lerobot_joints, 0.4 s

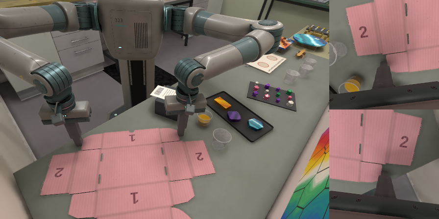R joints 103 33 -106 97 99 -80 57, 631 -169 12, 0 -1 -100, 9 -100 1, 0. L joints 100 38 -102 104 -84 83 -110, 598 193 12, 0 1 -100, 9 -100 -1, 0. Torso joints 559. Base. Camera 1047 74 550, -73 8 -68, 7 100 5
{"right_j1.pos": 102.8, "right_j2.pos": 32.8, "right_j3.pos": -106.4, "right_j4.pos": 96.8, "right_j5.pos": 99.3, "right_j6.pos": -79.8, "right_j7.pos": 56.8, "right_grip.pos": 0, "left_j1.pos": 100.3, "left_j2.pos": 38.2, "left_j3.pos": -101.8, "left_j4.pos": 104.1, "left_j5.pos": -83.7, "left_j6.pos": 83.2, "left_j7.pos": -110.4, "left_grip.pos": 0, "t1.pos": 558.8, "forward.pos": 0.0, "left.pos": 0.0, "turn_left.pos": 0.0}

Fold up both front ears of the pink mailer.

{"right_j1.pos": 104.7, "right_j2.pos": 34.1, "right_j3.pos": -107.0, "right_j4.pos": 107.8, "right_j5.pos": 98.6, "right_j6.pos": -78.2, "right_j7.pos": 73.8, "right_grip.pos": 0, "left_j1.pos": 100.3, "left_j2.pos": 40.3, "left_j3.pos": -101.3, "left_j4.pos": 105.9, "left_j5.pos": -84.1, "left_j6.pos": 83.1, "left_j7.pos": -118.4, "left_grip.pos": 0, "t1.pos": 558.6, "forward.pos": 0.0, "left.pos": -0.1, "turn_left.pos": 0.0}
